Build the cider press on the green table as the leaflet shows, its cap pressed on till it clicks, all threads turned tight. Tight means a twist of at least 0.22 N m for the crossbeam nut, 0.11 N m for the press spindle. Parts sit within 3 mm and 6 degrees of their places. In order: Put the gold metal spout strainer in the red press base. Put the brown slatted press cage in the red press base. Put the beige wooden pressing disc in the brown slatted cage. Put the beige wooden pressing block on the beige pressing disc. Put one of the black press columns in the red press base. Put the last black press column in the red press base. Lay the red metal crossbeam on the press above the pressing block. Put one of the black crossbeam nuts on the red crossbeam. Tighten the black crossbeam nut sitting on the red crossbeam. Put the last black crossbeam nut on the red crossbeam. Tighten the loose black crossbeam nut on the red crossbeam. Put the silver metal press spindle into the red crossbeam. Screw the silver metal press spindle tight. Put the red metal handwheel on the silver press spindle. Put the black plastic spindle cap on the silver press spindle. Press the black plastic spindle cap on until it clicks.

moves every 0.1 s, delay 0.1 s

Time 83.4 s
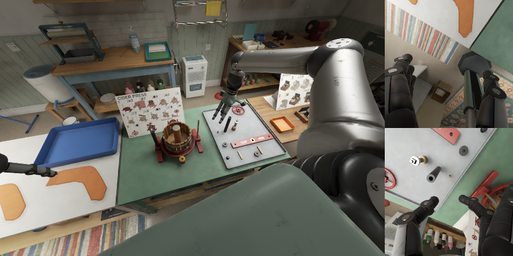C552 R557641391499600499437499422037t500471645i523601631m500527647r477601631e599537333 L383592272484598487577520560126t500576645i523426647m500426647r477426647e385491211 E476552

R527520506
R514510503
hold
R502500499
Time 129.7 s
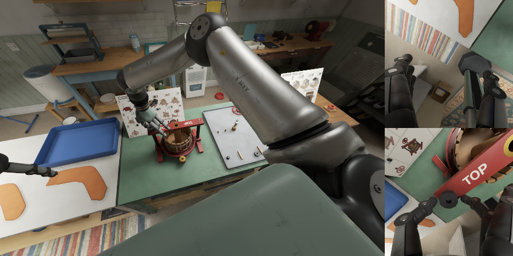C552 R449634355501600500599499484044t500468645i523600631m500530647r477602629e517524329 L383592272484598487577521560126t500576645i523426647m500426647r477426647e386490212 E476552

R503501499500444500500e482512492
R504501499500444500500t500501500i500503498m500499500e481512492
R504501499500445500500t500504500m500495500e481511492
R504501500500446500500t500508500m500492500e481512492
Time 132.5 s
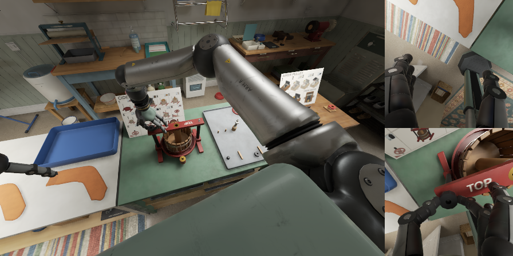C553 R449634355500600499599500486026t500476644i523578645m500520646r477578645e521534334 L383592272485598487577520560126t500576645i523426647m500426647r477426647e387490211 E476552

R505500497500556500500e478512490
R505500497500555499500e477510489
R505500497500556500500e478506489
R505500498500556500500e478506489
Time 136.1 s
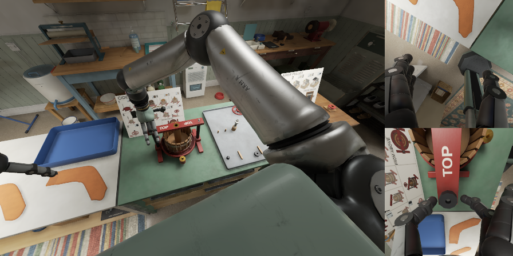C552 R449634355500600500541500409044t500468645i523600631m500530646r477603629e517524329 L383592272484598487577521560126t500576645i523426647m500426647r477426647e386490212 E476552

R504502499500444500500e482513493
R504501500500446500500e481512492
R504501500500445500500e480510491
R504501499500446499500e481513492
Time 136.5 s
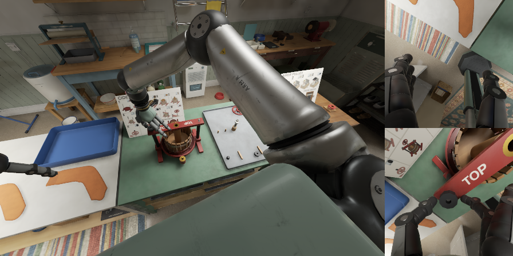C552 R449634355500600500596500471044t500468645i523601631m500530646r477603629e517523329 L383592272484598487577521560126t500576645i523426647m500426647r477426647e387490212 E476552

R504500499500446500500e482515494
R504501499500446500500e482513493
R504501499500446500500t500502500i500502498m500499501e481512492
R503501499500445500500t500506500m500495501e481515493
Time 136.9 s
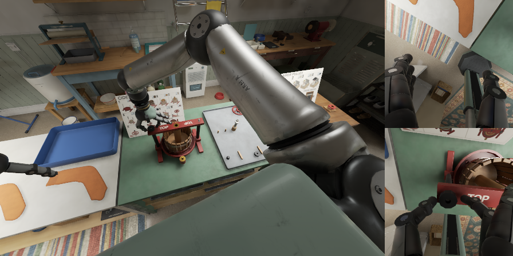C552 R449634355500600499580500560044t500468645i523601631m500530646r477603629e517523329 L383592272484598487577521560126t500576645i523426647m500426647r477426647e386490212 E476552

R503501499501446500500t500509500m500492500
R504501499501456500500t500511500m500489500e480510491
R504500499500468499500t500506500m500494500e481513492
R504501499500483500500t500502499m500498499e480513492
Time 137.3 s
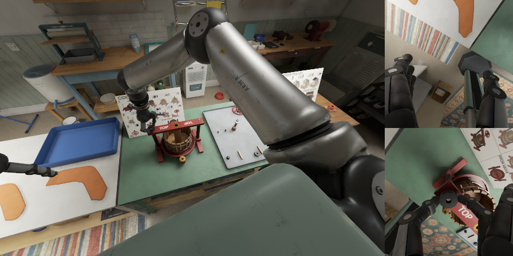C552 R449634355500600500529500596030t500475646i523600632m500523647r477603629e516522328 L383592272484598487577520560126t500576645i523426647m500426647r477426647e387490212 E476552

R504501500500495500500t500511496i500501499m500483494r500499501
Rt500521491i500498501m500469485r500496504
Rt500528487i500495504m500461478r500492506
R504501499500502500500i500494504m500462479r500493506
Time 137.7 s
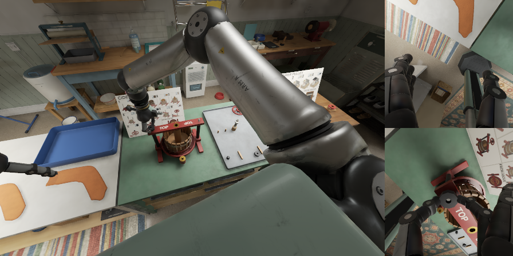C552 R449634355500600500520500598027t500476645i523597634m500521646r477600631e516522328 L383592272484598487577521560126t500576645i523426647m500426647r477426647e387490212 E476552

R504501499500512500500t500528488i500496503r500494505
R504501499500525500500i500497502m500462479r500493505
R505501499500540500500t500527488r500494504
R505501499500552500500
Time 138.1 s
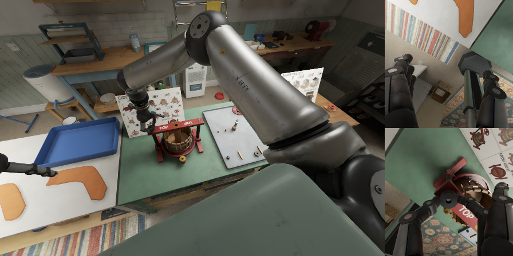C552 R449634355500600500545500589026t500477645i523588641m500521646r477591638e517523329 L383592272484598487577521560126t500576645i523426647m500426647r477426647e387490212 E476552

R505501499500557500500r500496503
R506501498499556500500i500502499r500495503
R506501498499556500500r500496502
R506501498500557499500r500499500
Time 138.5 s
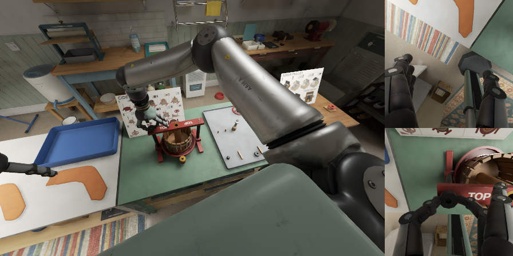C552 R449634355500600500597500525026t500477645i523587641m500521646r477586642e520530333 L383592272485598487577520560126t500576645i523426647m500426647r477426647e387490212 E476552

R506501498500557499500r500499500
R506502497500557500500r500497502
R506502497500557500500e479516491
R506501498499557500500e477509489
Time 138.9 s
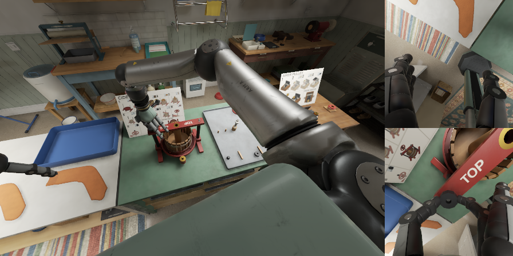C552 R449634355500600500582500443026t500477645i523589640m500521646r477584643e522537335 L383592272484598487577520560126t500576645i523426647m500426647r477426647e387490211 E476552

R505501497500557500500e476507488
R505501497500557499500m500462480r500501499e478507489
R506501498500557499500e478506489
R505501498500556500500e478506489
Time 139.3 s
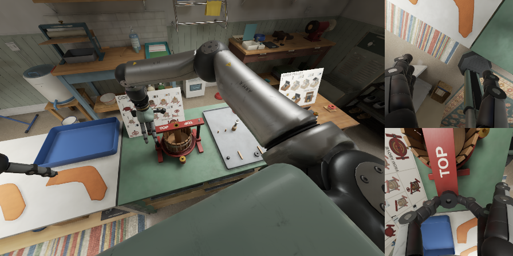C552 R449635355500600500499500400026t500477645i523589640m500521646r477582643e521538335 L383592272484598487577520560126t500576645i523426647m500426647r477426647e387490211 E476552

R505501498500556500500r500498501e478507489
R506501498500557500500e478508489
R505501498500557499500e477505488
R505501498500557499500e476508488
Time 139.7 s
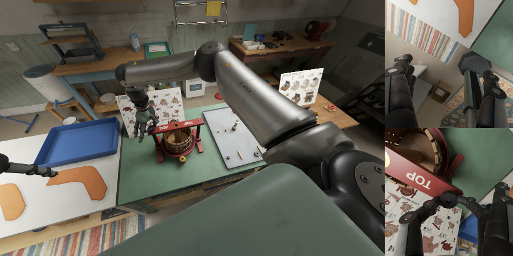C552 R448635355500600500423500436026t500477644i523589640m500521646r477581644e521538335 L383592272484598487577521560126t500576645i523426647m500426647r477426647e387490211 E476552

R505501498500556500500e478508489
R505501498500556500500e477505488
R505501498500556499500e477504488
R505501498500557499500e478507489
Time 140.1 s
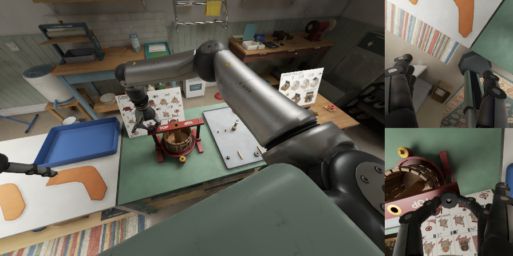C552 R448634355500600500400500506026t500477644i523589640m500521646r477581644e521538335 L383592272484598487577521560126t500576645i523426647m500426647r477426647e387490211 E476552

R505501498500557500500e479510490
R506501498500554500500t500521492m500469486e478507489
R506501498500545499500t500507498m500489497e478507489
R505501498500531499500t500499500m500500501e478508489
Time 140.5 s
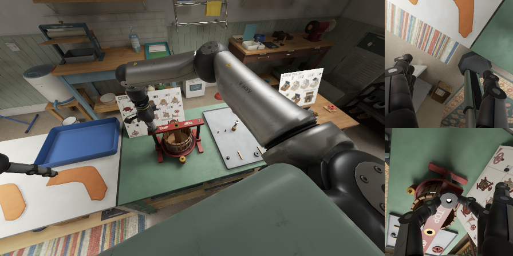C552 R449635355500600500437500578027t500477644i523589640m500522646r477581644e521538335 L383592272484598487577521560126t500576645i523426647m500426647r477426647e387490212 E476552

R505501498500506500500m500500499
R505502499500480500500t500499500m500500499
R504502499500460499500t500499500
R503502498500449499500t500497500m500502500
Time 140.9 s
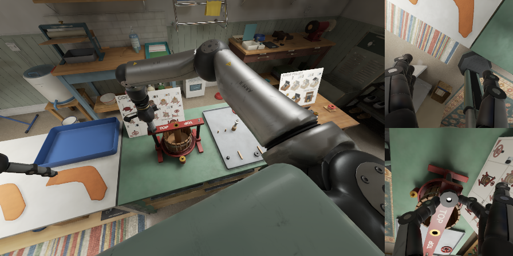C552 R449635355500600500426500568032t500475645i523589640m500524646r477581644e520536334 L383592272484598487577521560126t500576645i523426647m500426647r477426647e386490212 E476552

R502501497500445500500t500493500i500505497m500506500r500507496e475494485
R503501496500443500500i500507495m500506500r500513492
R504500498500443500500t500496500i500505496r500513492
R504500499500443500500i500509492m500501500r500512491e475494484
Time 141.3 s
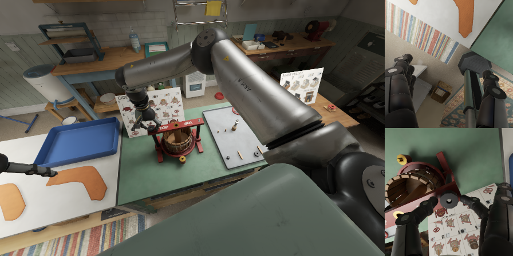C552 R449635355500600500401500488043t500469645i523593637m500530646r477591638e519530332 L383592272484598487577520560126t500576645i523426647m500426647r477426647e387490212 E476552

R503501499500444500500i500508493r500510492e473493482
R503501499500444500500i500508494r500508494
R504501499500444500500r500505496e479507489
R505501499500443500500e483514494
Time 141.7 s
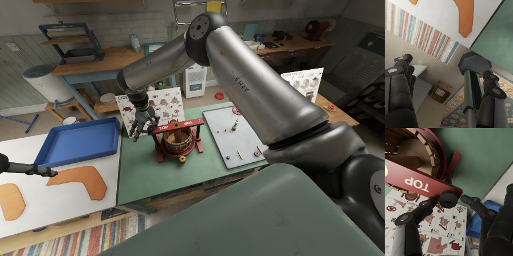C552 R448635355500600500436500423044t500469645i523601630m500530646r477601630e516524329 L383592272484598487577521560126t500576645i523426647m500426647r477426647e387490212 E476552

R505502499500443500500r500501499e482515494
R505502499501444499500e481513492
R504501499501443499500e480512491
R503501499500443500500e482511492
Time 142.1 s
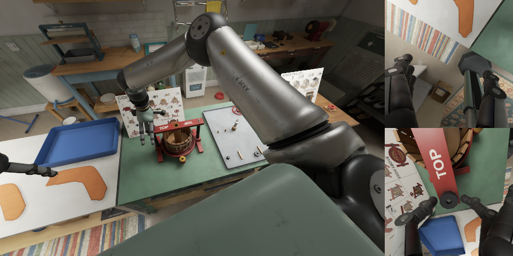C552 R449635355500600500518500402044t500469645i523602629m500530646r477602629e517524329 L383592272484598487577521560126t500576645i523426647m500426647r477426647e386490212 E476552

R504501499500445500500e482510492
R505501499500445499500e482512492
R504501499500445500500e480513492
R504501499500444500500e481514493
